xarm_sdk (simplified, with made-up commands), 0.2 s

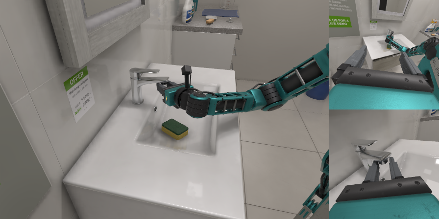R 371 -647 899, -5 -99 -16, -100 5 0, 31. L 312 64 1191, 26 -93 -26, -96 -27 1, 94. Camera 729 -57 1275, -43 -70 -57, -85 52 0
right.set_servo_cartesian([370.9, -647.4, 898.9, 179.7, -80.7, -92.8])
right.set_gripper_position(279)
left.set_servo_cartesian([311.8, 64.2, 1190.8, 178.1, -74.9, -72.2])
left.set_gripper_position(850)

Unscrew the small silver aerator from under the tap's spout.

right.set_servo_cartesian([370.4, -646.0, 898.7, 179.5, -81.4, -83.6])
right.set_gripper_position(280)
left.set_servo_cartesian([311.6, 64.2, 1190.8, 178.1, -74.9, -72.2])
